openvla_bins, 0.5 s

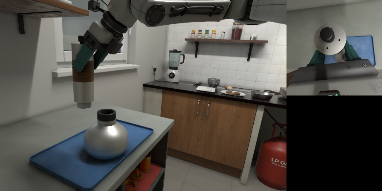R -161 -89 498, -63 66 39, 34 -21 91, 57. Camera 339, 6 -97 -24

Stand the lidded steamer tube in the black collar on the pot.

174 133 146 129 114 125 128
